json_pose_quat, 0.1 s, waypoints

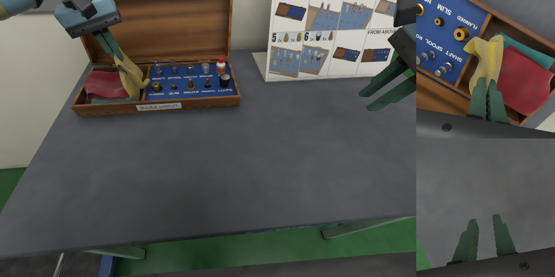R 461 -323 142, 18 8 -98, 98 -1 18, 22. L 687 198 121, 9 -16 -98, -26 95 -18, 2. Base. Head -4 53. Camera 231 -5 353, 60 -4 -80, -7 -100 0
{"right": {"position": [0.461, -0.323, 0.142], "rotation": [0.035, 0.703, 0.704, 0.094], "gripper": 0.022}, "left": {"position": [0.687, 0.198, 0.121], "rotation": [0.033, -0.137, 0.986, -0.084], "gripper": 0.002}, "base": [0.000, 0.000, 0.000], "head": [-0.069, 0.926]}

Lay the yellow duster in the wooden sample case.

{"right": {"position": [0.461, -0.322, 0.143], "rotation": [0.041, 0.702, 0.704, 0.096]}, "left": {"position": [0.686, 0.206, 0.116], "rotation": [0.037, -0.120, 0.985, -0.121], "gripper": 0.001}}
